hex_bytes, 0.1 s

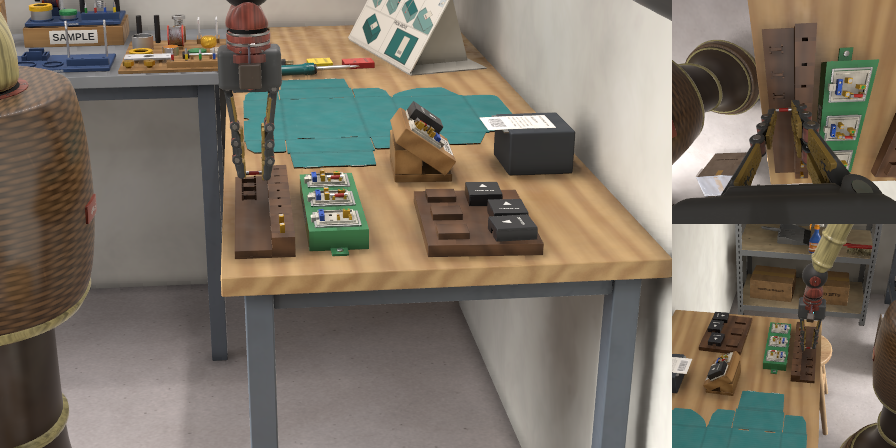R -130 527 1618, 0 100 0, 100 0 8, 24. Base. Camera 603, 0 36 93, 100 1 0

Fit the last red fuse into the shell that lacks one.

7338AE800800800800FFF800800800
